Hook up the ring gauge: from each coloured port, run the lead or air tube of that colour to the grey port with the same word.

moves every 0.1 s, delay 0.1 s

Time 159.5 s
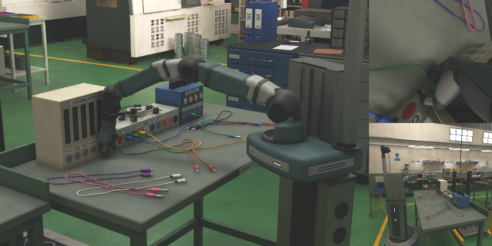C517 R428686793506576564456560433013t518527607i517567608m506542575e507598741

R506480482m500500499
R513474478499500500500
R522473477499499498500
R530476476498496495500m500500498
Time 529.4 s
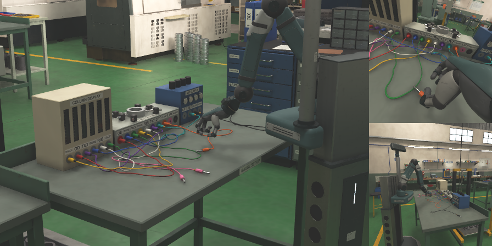C517 R521681801471589465427503568015t517526606i517568608m506543574e584549798

R502518496
R501506498
hold
hold
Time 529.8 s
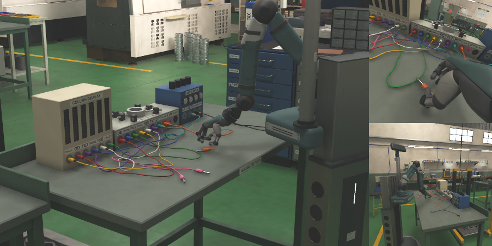C517 R522688800472590467424500565015t517526606i517568608m506543574e576555798

hold
hold
R500500500
R499500501
hold
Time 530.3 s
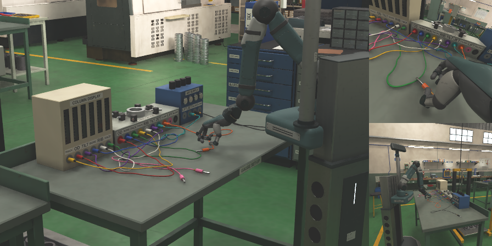C517 R522688800472590467424500565015t517526606i517568608m506543574e576555798

R500500500
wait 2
R500509500500500501500
R500517500
R499520500
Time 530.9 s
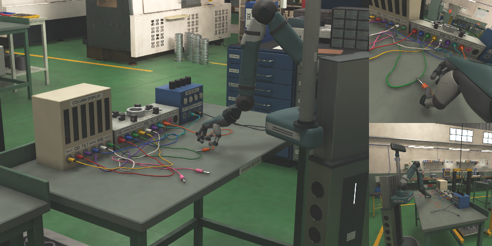C517 R522689800472590467424500565015t517526606i517568608m506543574e574556799

R499517500
R501510500
R501503500
hold
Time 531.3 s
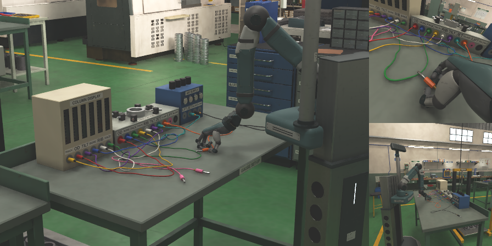C517 R521695800471590467424500565014t518526606i517568607m506543574e568562800

hold
Rt499504501i500496501
hold
Ri500495501
Rt499503500i500495500
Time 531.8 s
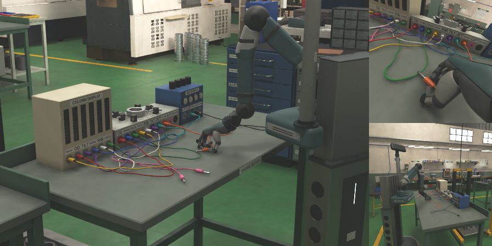C517 R522695800471590467424500565010t518529606i518565608m506543574e568562800

Ri500495500
Rt499498500i501495500
Ri500495500
Ri500495500
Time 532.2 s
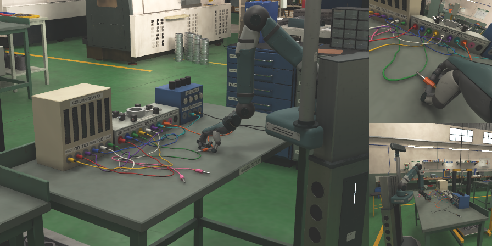C517 R521695800471590467424499565006t518530606i518559608m507543574e568562800

Ri500496501
Rt500504499i501497498
Rt501514495i502489493m500500498
Rt502523489i504483486m500500497
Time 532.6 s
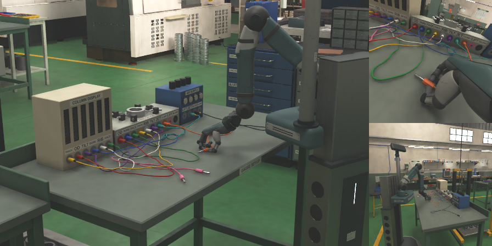C517 R521695800471590467424500565004t518530605i519556607m507543574e568562800

Rt502522488i504481485m500500497
Rt503523488i505478485m500500497
Rt503522488m500500497
Ri505477484m500500497
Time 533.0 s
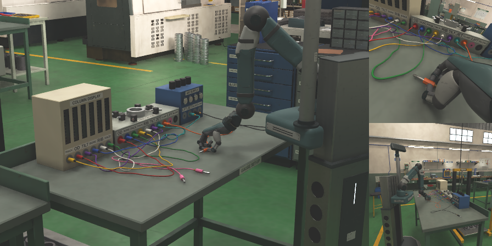C517 R522695800471590467424499565000t518534605i519556607m507543570e568562800

Ri505477483m500500497
R500495500
R500481499m500500497
R499466503499501500500t503520487i505478482m500500497
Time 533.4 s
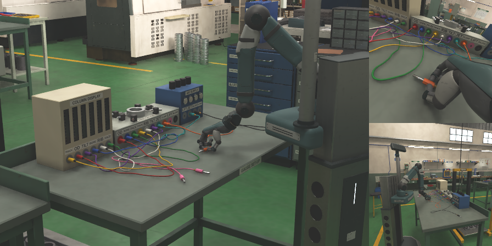C517 R522694800471590467424500565000t517535606i519556609m507543567e569561800

R498457509499504499500t503516490i504481486m500500497
R494460520497508499500t502512493i503485489m500500497
R490470534494514498500t502508495i503488492m500501498
R489479544492518497500
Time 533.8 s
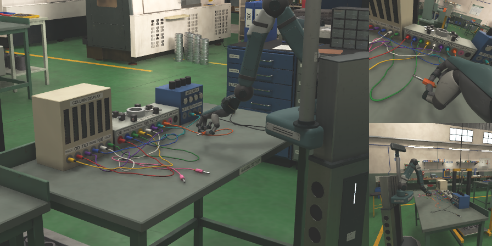C517 R520677806469589466430503571000t518535606i519556609m507544563e585549798

R490484550492519497500t502510495i503487491m500502500
R493488552493519498500t502512493i504485489m500501500
R496493554493519498500t502515491i504482487
R499497555493519498500t502517490i504481485
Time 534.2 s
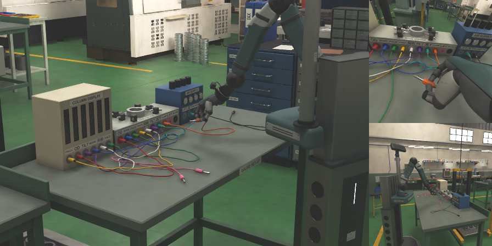C517 R515671826463586465453515587001t518534606i518556609m507545562e591546803

R502499555493519498500t502519488i505479483
R505500555493519499500t503522486i505477481
R508501555493519499500i505477481
R510501555493519499500
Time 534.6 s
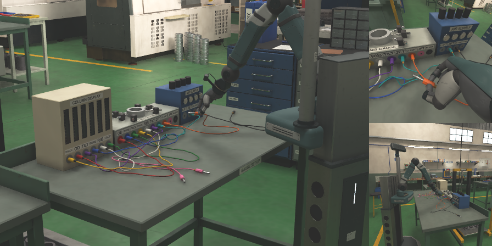C517 R515670849455583467480526594001t517535606i519556608m507545562e591548811

R512502554493519500500
R515503553494518500500
R517505552494518500500
R519506552494518500500
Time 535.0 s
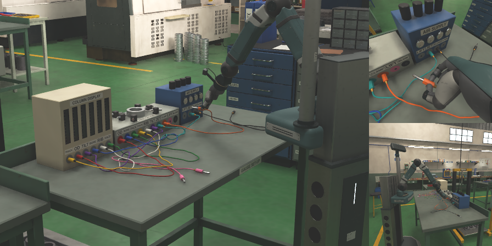C517 R520671871447580472506536593001t517535606i519556608m507545562e591552820

R521507550494518500500
R523509549495517500500
R525510548495517500500
R525512546495516501500
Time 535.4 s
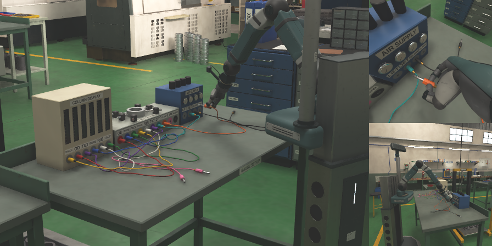C517 R528674892441578480530544584001t517535606i519556608m507545562e592556830

R522514543496515501500
R513518535497511501500
R501523525498506500500t504519488i505479483
R491521517499502500500t504521486i505477480
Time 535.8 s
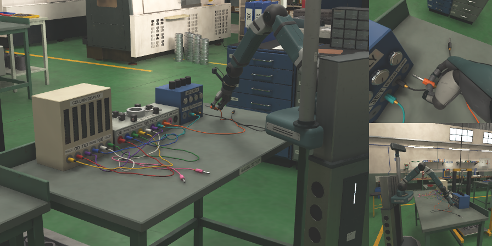C517 R534681909437576487545550574001t517535606i519556608m507545562e592564840

R486514513t504519488i505479483
R489507509500500501500
R495503504t503516490i504481485
Rt503514492i504483487
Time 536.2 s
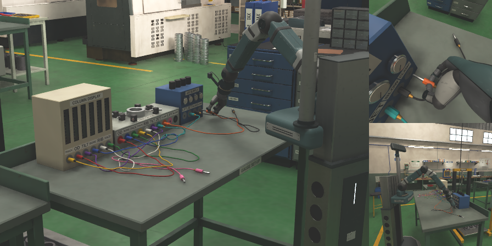C517 R529687914436576487545551573001t518535606i519556608m507545562e588572845

Rt502510495i503486490m500500499
Rt502508496i503488492
R500500500500500500500m499500500
R499500501499500499500m500500501
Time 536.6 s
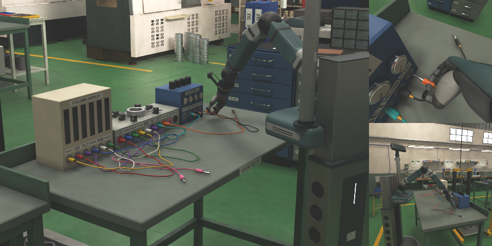C517 R529687914436576487545551573001t518534606i518556608m507545561e588572845

R498499502497500498500
R497499503496500498500
R496500503497500498500
R495500504
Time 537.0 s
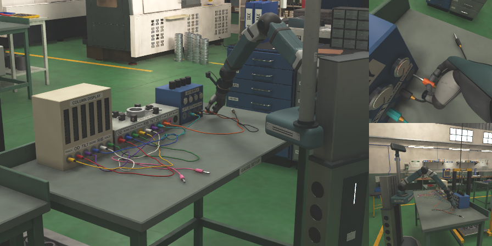C517 R528687915438577484547552571002t519534606i518556608m507545562e587573846

R495499504
R496500503
hold
R499500501
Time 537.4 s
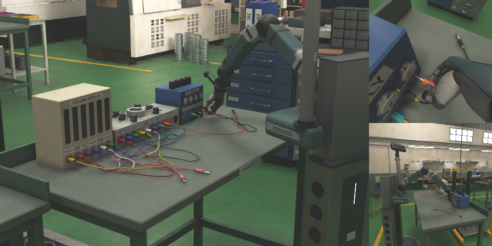C517 R527687916438577484547553571001t518534606i518556608m507545562e586575847

hold
hold
hold
hold
R496500503
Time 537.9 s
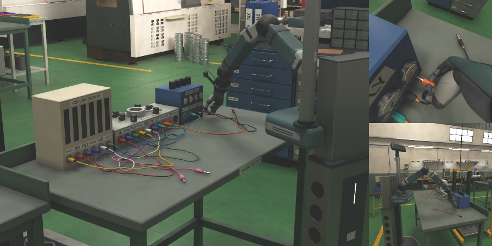C517 R526687916438577484547553571001t518534606i518556608m507545562e586575847

R492500506501500501500
R491500507
R491499507t502511494i503486490
Rt503514493i504484488
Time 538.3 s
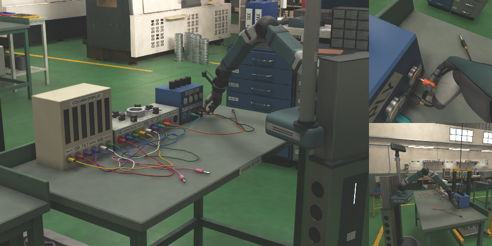C517 R524687918438577484546553571001t518534606i519556608m507545562e585576847

Rt503516491i504482486
Rt504518490i505480484
Rt504521488i505478482
Rt503517491i504482486
R498500501t501506497i501493496
R500500500t500499500i500501500
Rt500496500i500503500
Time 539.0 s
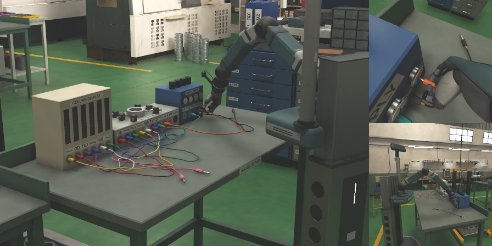C517 R524687918438577484547553571001t517534606i519556608m507545562e585577848

R501500500500500500500t500494500i500504499
R504501497
R507501493t500498500i499505500m500500501
R508500492t500502500m500499505
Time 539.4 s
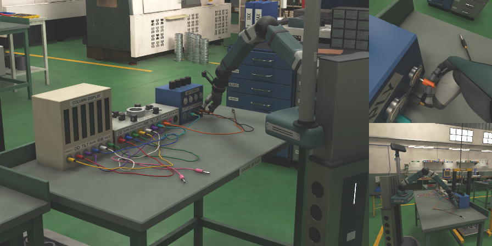C517 R524687918438577484546552571009t517529606i518560608m507545562e585576847

R508500493m500498507
R505500496m500498508
Rm500500506
R500500500i500499500m500500504
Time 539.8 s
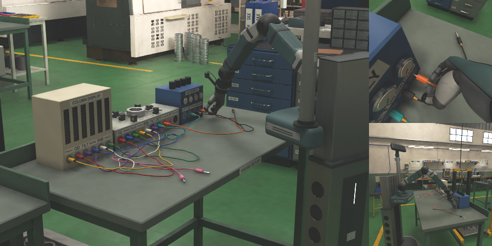C517 R527687915438577485547552571008t517531606i518564608m507543569e587574846

Rm500500503
Rt501504501i501494500
hold
Ri501494499
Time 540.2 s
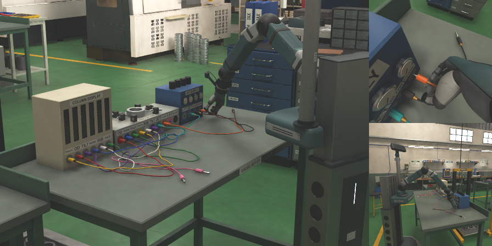C517 R527687915438577485547552571006t517531606i518562608m507543574e587574846

Rt500502500
Rt500502500i500498500
Rt500502499
Rt500503499
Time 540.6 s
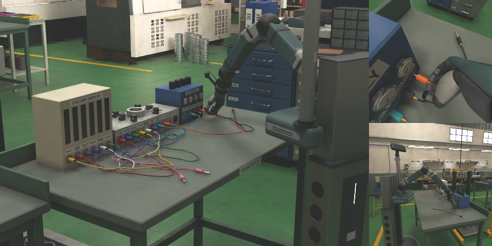C517 R527687915438577484547552571000t518536607i519556608m507543574e587574846

Rt500501498i500497498
Rt501507496i502491495m500500497
Rt502512493i503487492
Rt501511494i502489494m500500497
Rt501509496i502491496m500500497
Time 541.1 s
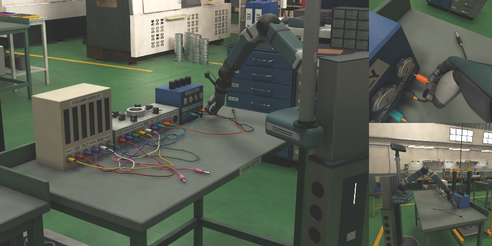C517 R527687915438577484547552571000t518538605i519553607m507543572e587574846

Rt500507497i501493497m500500497
R497500502t500506497i500494497m500500497
R494500504t500505498i500495498m500500497
R492500505t501503499i501496499m500500497
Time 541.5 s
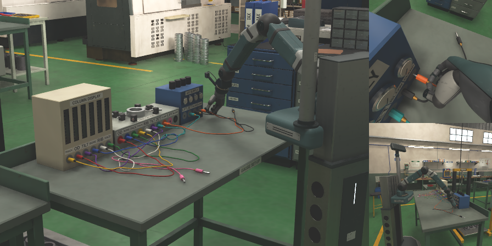C517 R527687915438577484547552571000t518538606i519553607m507543568e587574846

R490499506t501502499i500497499m500500497
R487499508i500498499m500501498
R487501508t501502499m500501501
R491500505t501502500m500500503
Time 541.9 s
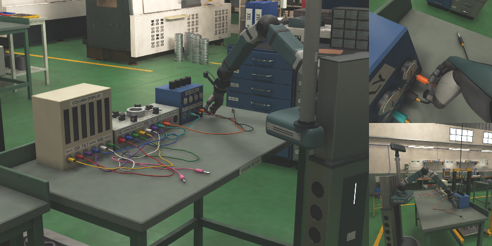C517 R525687916438577484547553571000t517537606i519554607m507543565e586576847

Rt501502500
Rt501504499i501496499m500500501
Rm500501498
Ri500496499
R496499503500500500500t501501499i499500500m499500500
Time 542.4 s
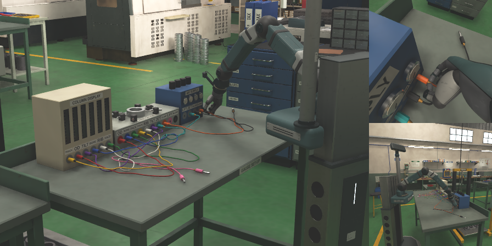C517 R525687916438576484547553571000t517537606i520554607m507544567e585576847

R499499501t500495502i498507501m499499505
R500500500t500491501i498512501m500498505
R501500500t500490501i499512501m500498505
R502500499t500494500i499507500m500499503
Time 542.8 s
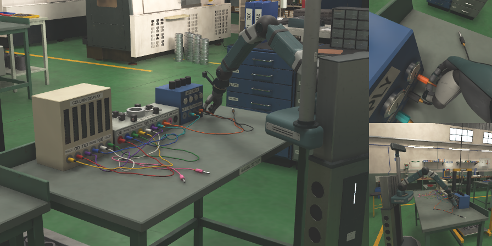C517 R524687917437576485547553571004t517533607i518560608m506543570e585576847

Rm500501503
hold
hold
hold
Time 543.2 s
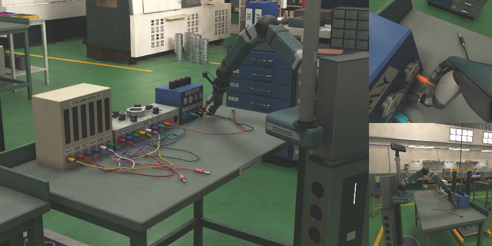C517 R525687916438577484547553571013t517527607i517567608m506543574e586575847

R509492501t500499500i500501500
R518482500501500499500
R525474494
R525471485501499499500
